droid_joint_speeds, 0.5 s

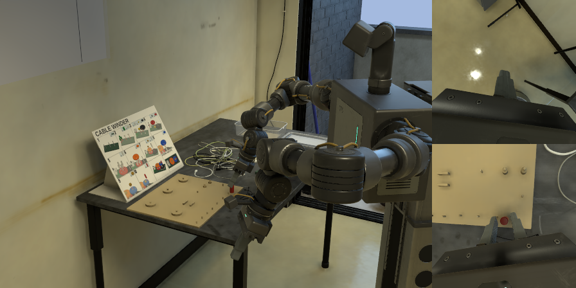R joints 38 79 -62 125 -58 -42 -39, 401 -481 51, 41 -14 -90, -33 -94 0, 29. L joints 104 47 -105 129 -77 -20 -9, 507 290 202, 42 0 -91, 0 -100 0, 0. Torso joints 710. Base. Camera 699 1454 925, -11 -93 -34, -99 12 0

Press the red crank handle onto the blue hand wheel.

[-0.01, -0.01, 0.00, -0.03, 0.03, 0.03, -0.03, 1.00, 0.00, 0.00, 0.00, 0.00, 0.00, 0.00, 0.00, 1.00, 0.000, 0.000, 0.000, 0.000]
